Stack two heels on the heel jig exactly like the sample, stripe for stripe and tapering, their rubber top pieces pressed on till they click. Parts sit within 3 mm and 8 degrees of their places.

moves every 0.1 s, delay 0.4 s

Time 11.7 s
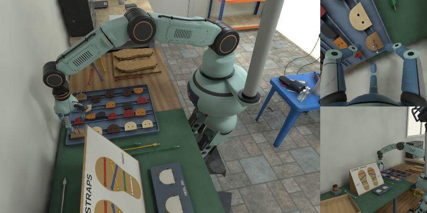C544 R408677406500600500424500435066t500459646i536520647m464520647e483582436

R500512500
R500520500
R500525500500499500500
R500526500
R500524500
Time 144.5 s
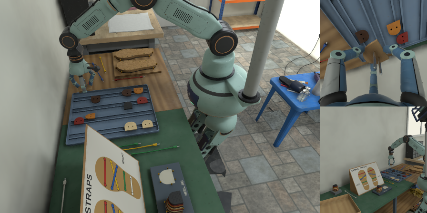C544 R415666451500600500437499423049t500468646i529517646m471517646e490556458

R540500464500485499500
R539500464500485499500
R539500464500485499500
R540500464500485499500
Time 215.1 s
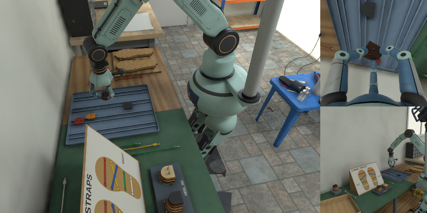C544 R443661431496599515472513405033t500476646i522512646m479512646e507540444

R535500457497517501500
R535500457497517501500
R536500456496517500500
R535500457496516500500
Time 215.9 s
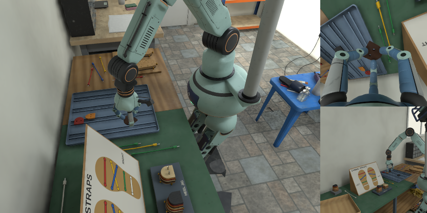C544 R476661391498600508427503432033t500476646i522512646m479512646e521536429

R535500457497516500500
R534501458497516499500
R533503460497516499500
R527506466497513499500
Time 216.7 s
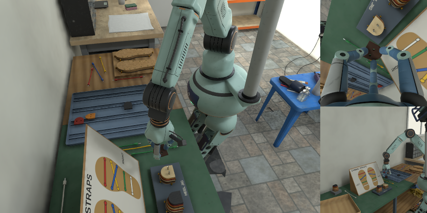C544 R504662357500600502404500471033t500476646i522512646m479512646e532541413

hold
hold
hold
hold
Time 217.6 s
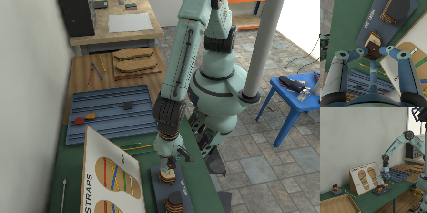C544 R509667351501600501402501478033t500476645i522512646m479512646e533544409

R500509500
R500508500
R500509500
R500510500
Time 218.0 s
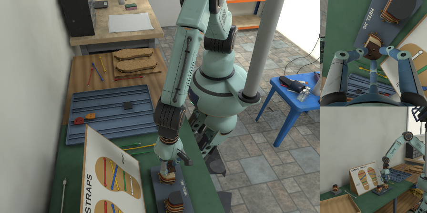C544 R508675351500600499402500479033t500476645i522512646m479512646e531547406

R500510500t500511496i485492493m514492493
R500507500t500506497i490495495m510495495
Rt500497500i499500499m500500499
Rt500491501i506504501m494504501
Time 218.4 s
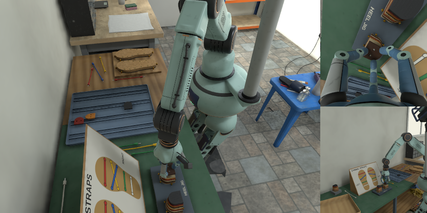C544 R509678351500600499402500479033t500476645i522512646m479512646e530549405

Rt500490501i507505501m492505501
Rt500493501
Rt500498500
Rm499500500
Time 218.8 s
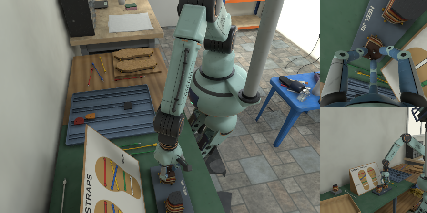C544 R509680351500600499402500479036t500473646i522513646m478513645e530551404

hold
hold
R500494500
R500486500
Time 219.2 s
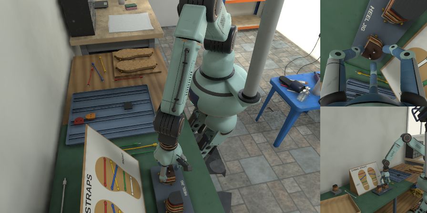C544 R509680351500600499402500479050t500467646i529517647m471517646e530550404

R500476501
R500469503
R499472507501500500500
R496480513
R491490521
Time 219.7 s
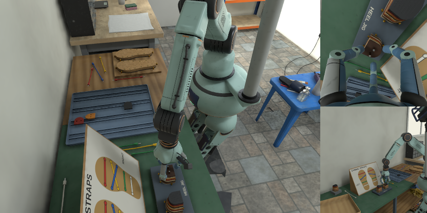C544 R508673352500600499402500479050t500467646i529517647m471516646e531547407

R485497528
R476500534499501499500
R468500539498501499500
R463500540497500500500
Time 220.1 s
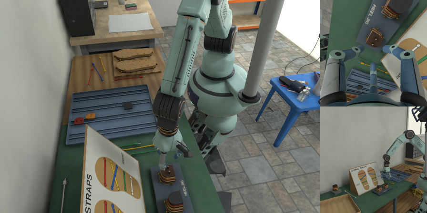C544 R507665357500600499402500479050t500467646i529517647m471516646e532540413

R461500539497500500500
R460500537498501500500
R459500537498501500500
R458500536497500499500
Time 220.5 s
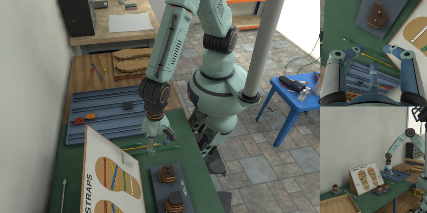C544 R494665373501600496402500480050t500467646i529517647m471516646e526537423

R458500535497500499500
R457501534497500500500
R457501533497501500500
R456500533497501500500
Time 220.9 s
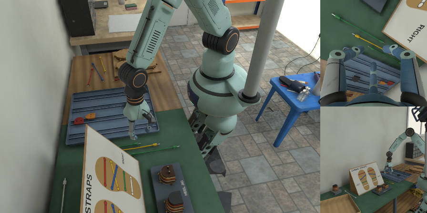C544 R474665391503600491402501481050t500467646i529517647m471516646e518537432

R456500533497500500500
R456500533497500500500
R457500533497501500500
R456500533497501500500
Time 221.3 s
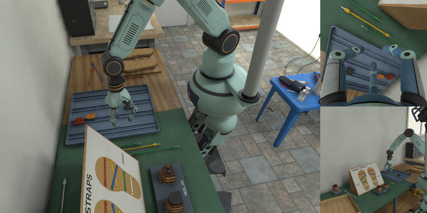C544 R457666403503599486402501481050t500467646i529517647m471516646e509540440

R456501532497500499500
R456503532497500499500
R458506532497501500500
R464516527497501500500
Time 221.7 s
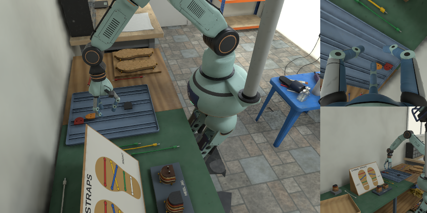C544 R438665418504598481402501482050t500467646i529517647m471516646e499547448

R473527520
R484532511499500501500
R492532506499500501500
R497526502
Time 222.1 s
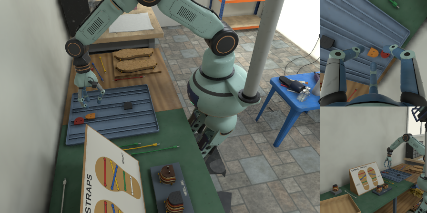C544 R419670432506597476402502482050t500467646i529517647m471516646e488559456

R500516500
R501508499
hold
R500500500
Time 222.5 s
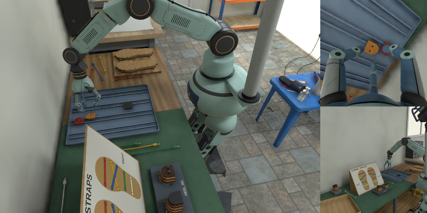C544 R416682434506597475402501482050t500467646i529517647m471516646e482570458

hold
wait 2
R499505500501499500500
R498510501502498500500
R498515501502498500500
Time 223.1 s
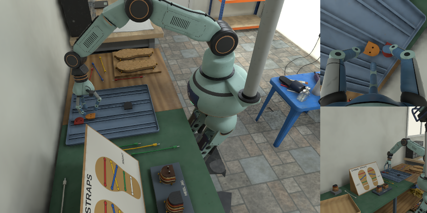C544 R416684434505597475402501482050t500467646i529517647m471516646e482570458

R499518501502498500500
R500516501
R500511500
R499505500
hold
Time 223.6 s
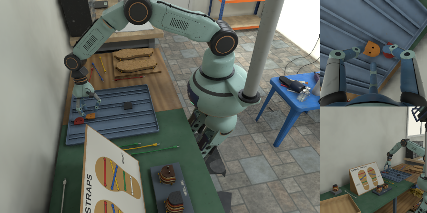C544 R415689435506597478402502480050t500467646i529517647m471516646e480575457

hold
Rt500504501i496497500m504499501
hold
Rt500505500i496497500m504498500
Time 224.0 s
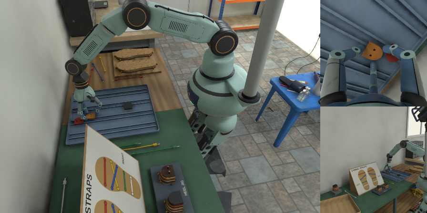C544 R415693435506597479402502479050t500467646i529517647m471516646e479577457

Rt500506500i495498500m505497500
Rt500501500i499500500m505497500
Rm505497500
R500501500t500505498i495496498m504498498
Rt500509497i491494497m506496497
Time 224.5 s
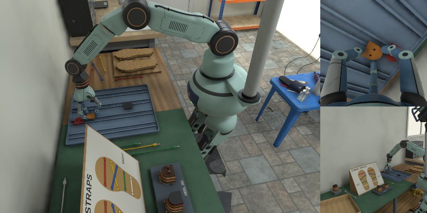C544 R415693435506597479402502479042t500471647i525514647m475514647e479577457

Ri491495497
Rm506497498
Rt500505499i493496498m506497498
Rt500506498i491495497m508496497
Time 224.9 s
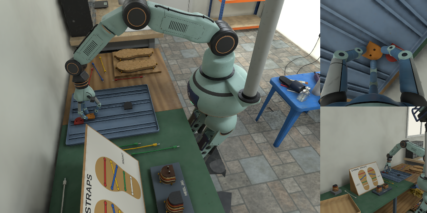C544 R415692435506597478402502479034t500475646i523513646m479512646e479577457

Ri490495496m509495496
R500501500t500507497i489494495
R501496500t500508497i488493495m511494495
R501490500t500509496i487493494m512493494
R500480500t500510496i486492494m513493494
R500471500t500511495i485491493m514492493
R500459500t500512495i484491492m515491492
R502453499i483490492m516491492
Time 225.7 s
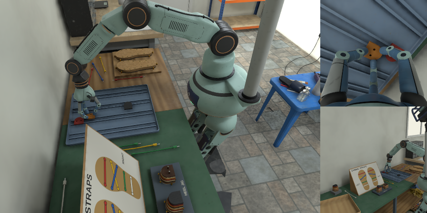C544 R415690435506597478402501479031t500477646i522512646m480511646e480575457

R508453494t500513494i482490491m517490491
R516459488501500500500t500514494i481489490m518490491
R527470480502500500500t500515493i480488489m519489490
R536483473503500500500t500516493i479488489m520489489
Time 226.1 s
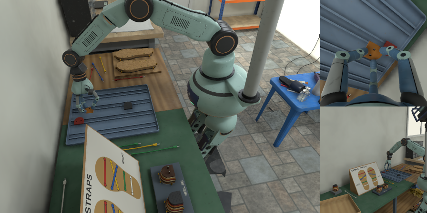C544 R415674435506597478402501479031t500477646i522512646m480511646e485565457

R542492468503499500500t500512495i483490492m516491492
R544497467503500500500i484491492m515491492
R545500467503500500500
R544500468503500500500t500514494i481489490m518490491
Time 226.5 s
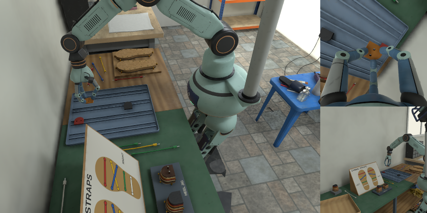C544 R426661427505598481402501480031t500477646i522512646m480511646e495551453

R544500467503500500500t500516493i479488489m520489489
R545499466503500500500t500514494i481489490m518490491
R545500466503500500500t500512495i484491492m515491492
R545500466503500501500
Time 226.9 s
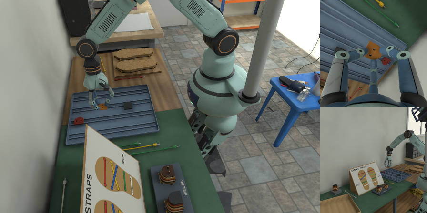C544 R443660414504599485402501479031t500477646i522512646m480511646e505541446

R544500466503500500500t500513494i482490491m516491491
R544500465503500500500t500512495i484491492m515491492
R543500465502500500500t500513494i482490491m516491491
R543500464502500500500t500512495i484491492m515491492
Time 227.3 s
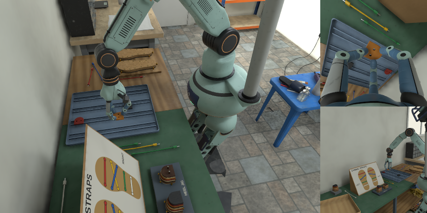C544 R462660400503599490402501479031t500477646i522512646m480511646e515536438

R541500464503500500500t500513494i482490491m516491491
R540500463t500512495i484491492m515491492
R539500461502499500500
R537500460502499500500t500513494i482490491m516491491
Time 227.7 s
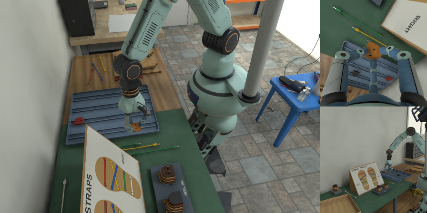C544 R481660385501600494402500480031t500477646i522512646m480511646e524534430

R531500460t500512495i484491492m515491492
R524500462
R515505470500500499500t500514494i481489490m518490491
R508510479t500512495i483490492m516491492
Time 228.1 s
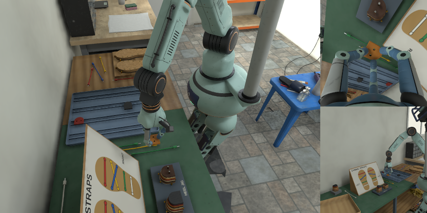C544 R501660366500600499402500479031t500477646i522512646m480511646e531536421

R503512489i484491492m515491492
R501512496
R500508500
hold
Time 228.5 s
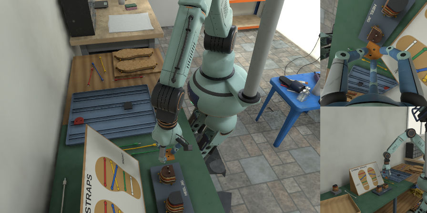C544 R508662353501600500402501479031t500477646i522512646m480511646e533540412

hold
hold
hold
R500507499500501500500
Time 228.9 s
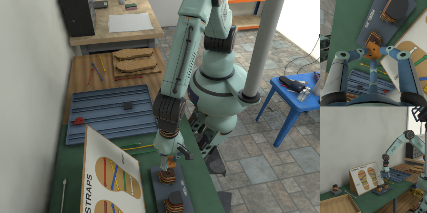C544 R509665352501600499402501479031t500477646i522512646m480511646e533542410

R500515499
R500521500
R500521500
R500516500
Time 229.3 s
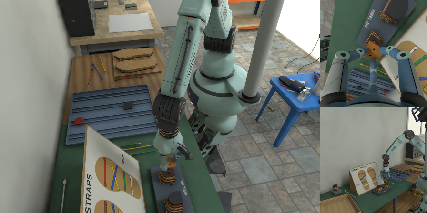C544 R509666352501600499402501480031t500477646i522512646m480511646e533543410

R500510500
R500508500
R500508500
R500507500
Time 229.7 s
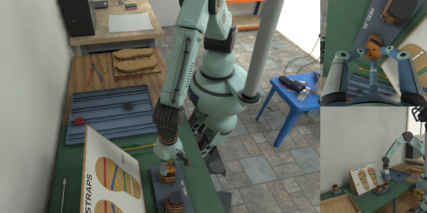C544 R509675352501600500402501480031t500477646i522512646m480511646e531547406

R500506500
Rt500507497i489494495m510495495
Rt500498500i499499499m500500499
Rt500491501i506503500m493504501
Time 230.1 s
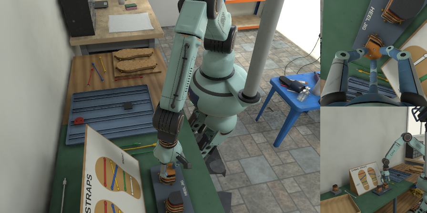C544 R509678352501600499402501480031t500477646i522512646m480511646e530549405

Rt500490501i507505500m492505501
hold
Rt500498500
Ri501500500
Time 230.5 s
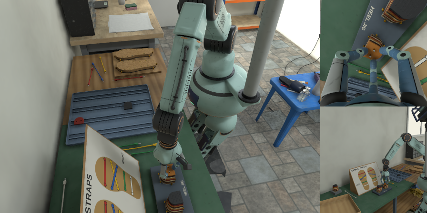C544 R509679352501600499402501480034t500474646i522512646m479512645e530550405

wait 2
R500494500
R500486500
R500476502
R500471506t500505500i496498500m504498500
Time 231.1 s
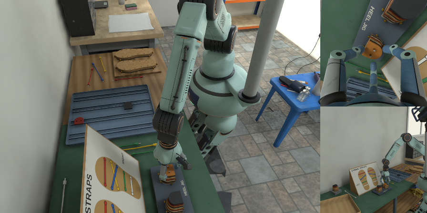C544 R509679352501600499402501480049t500467647i529516646m472516646e530550405

R500475513500499500500
R498485522501497500500
R491493532501496500500t500504498i495497498m506497498
R483498540500495500500t500501500i500500501m501500500
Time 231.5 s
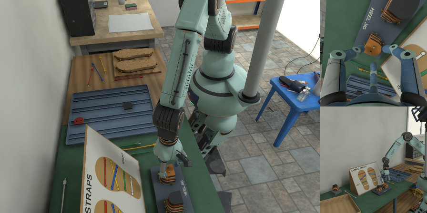C544 R509671352501600499402501480049t500468647i528516646m472516646e532544409

R474500542500494501500t500499501i500500501
R466501541501493501500t500498501m498501501
R460500538501493500500
R457500535501493500500
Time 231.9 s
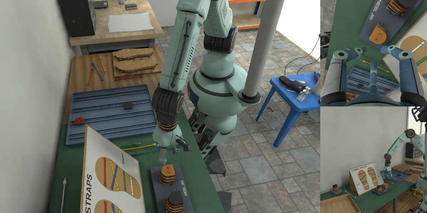C544 R506665363501600499403501475037t500474646i523513645m478513646e531537418

R454500533501494501500
R453501530501494501500
R454501528500494500500
R452500527500494500500
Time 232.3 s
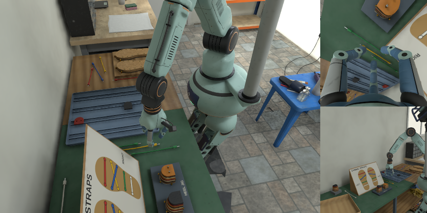C544 R491665381501600499406500466040t500472647i524514647m476514646e524536427

R451500526501494501500
R451500525501494501500
R451500524500494501500
R451500523500494501500
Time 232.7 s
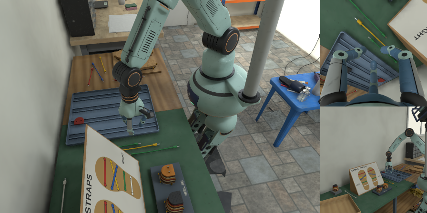C544 R470665394501600499410501457040t500472647i524514647m476514646e514539433

R450500524500494501500
R450500524500494501500
R449500524501494501500
R449501524501494501500
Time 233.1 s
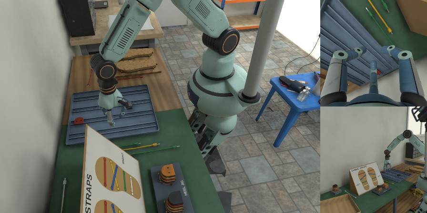C544 R446665406501600499415500448040t500472647i524514647m476514646e504546437

R450502523500495501500
R453505522500495501500
R459515519500495501500
R467525515500496501500
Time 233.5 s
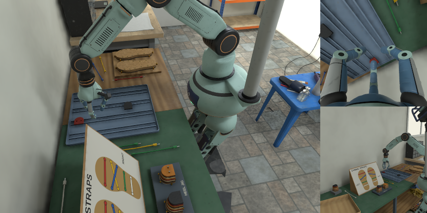C544 R427665415501600500419501441040t500472647i524514647m476514646e493557442

R480532509500498501500
R490533504500499501500
R497525501
R499517500
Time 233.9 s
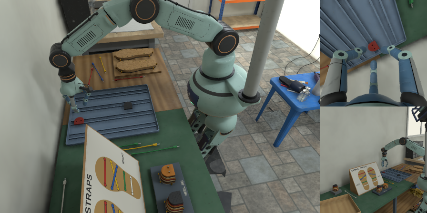C544 R408670424501600500424500435040t500472647i524514647m476514646e483574446

R500508500
R500503500
hold
hold
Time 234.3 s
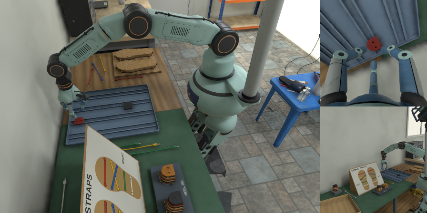C544 R403682426500600500425500434040t500472647i524514647m476514646e479582446

hold
R501504500
R501510500
R501515499
R500518499
